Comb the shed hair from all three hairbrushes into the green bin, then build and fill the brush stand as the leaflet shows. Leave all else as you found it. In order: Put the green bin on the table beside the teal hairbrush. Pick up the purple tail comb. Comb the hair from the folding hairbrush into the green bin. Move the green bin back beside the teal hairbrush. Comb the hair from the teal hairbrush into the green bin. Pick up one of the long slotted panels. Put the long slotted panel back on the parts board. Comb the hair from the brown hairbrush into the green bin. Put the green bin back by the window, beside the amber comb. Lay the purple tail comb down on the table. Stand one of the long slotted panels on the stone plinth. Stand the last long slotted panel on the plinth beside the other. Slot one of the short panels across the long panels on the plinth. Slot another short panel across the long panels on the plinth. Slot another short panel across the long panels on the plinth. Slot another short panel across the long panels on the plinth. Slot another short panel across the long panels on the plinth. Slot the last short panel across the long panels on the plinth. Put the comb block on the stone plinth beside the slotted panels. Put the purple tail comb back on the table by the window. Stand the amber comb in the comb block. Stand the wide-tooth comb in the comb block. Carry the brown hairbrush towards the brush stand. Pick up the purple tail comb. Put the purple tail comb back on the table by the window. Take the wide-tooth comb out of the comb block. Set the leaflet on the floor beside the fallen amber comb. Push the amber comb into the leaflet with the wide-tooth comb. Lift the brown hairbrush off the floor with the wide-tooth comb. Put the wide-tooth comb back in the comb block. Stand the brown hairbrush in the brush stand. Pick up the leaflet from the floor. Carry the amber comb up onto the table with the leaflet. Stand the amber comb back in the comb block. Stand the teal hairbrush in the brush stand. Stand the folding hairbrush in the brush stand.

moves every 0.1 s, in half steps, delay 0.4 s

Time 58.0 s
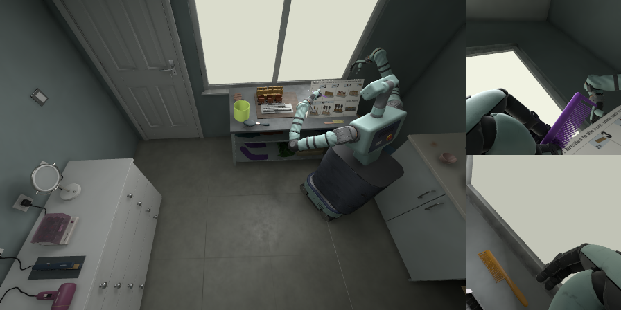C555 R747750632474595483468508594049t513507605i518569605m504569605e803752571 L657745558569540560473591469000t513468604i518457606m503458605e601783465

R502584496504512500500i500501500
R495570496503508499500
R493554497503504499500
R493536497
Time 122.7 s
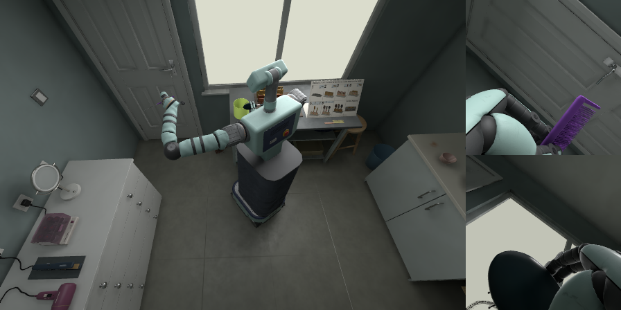C555 R524757546481500598510401502058t513501605i518573605m503570605e600762522 L383701501467582547547557433000t513469604i518459605m504458606e417692393

R503494499
hold
hold
hold
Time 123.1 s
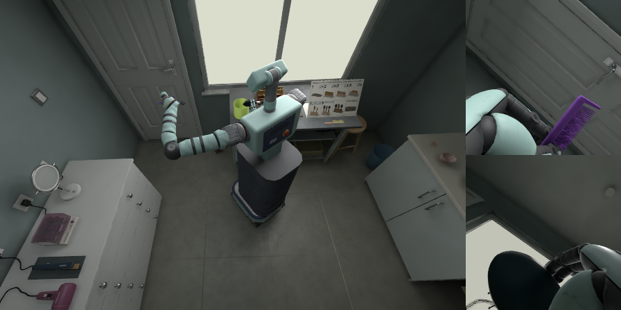C555 R524751547481482596511402484058t513501605i518573605m503570605e599760525 L383701501467582547547557433000t513469604i518459605m504458606e417692393

Rt500514500i499492500m501497500 Lm500505497
R503496499
R502486501496498502500 L509498501498504503500
R501474503492496504500 L517500504497510508500
R499460504486492507500 L526508508494520513500
R501450503482486510500 L536516511489530517500
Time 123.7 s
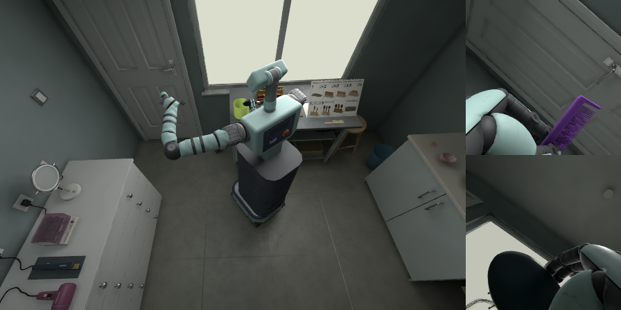C555 R524751547481481596511402483058t513501605i518573605m503570605e599759526 L383701501467582547547557433000t513469604i518459605m504458605e417692392

R504458498481480511500e515480524 L544524517486538522500
R510472492483474511500 L548530522485542526500
R511490498487470508500 L551534524485544526500
R506504509492470504500 L552534522483544525500
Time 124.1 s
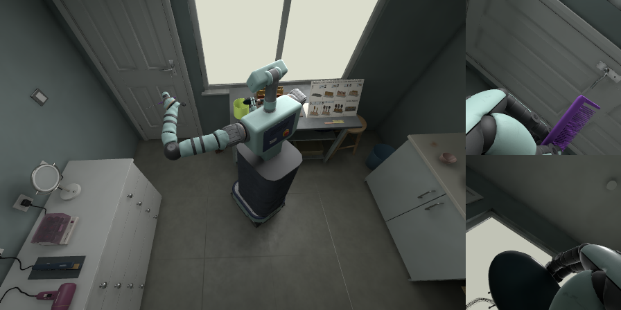C555 R523746547478487597515402490058t513501604i517573605m504570605e600758528 L385703502466582547538558428000t513469604i518459605m504458605e418691392

R492508531498474499500 L551534521482544527500
R475508556502480494500e503460543 L549532523482544527500
R462506576505484489500e487452552 L549534523483546525500
R455506586505484484500e483450551 L549534523483546525500
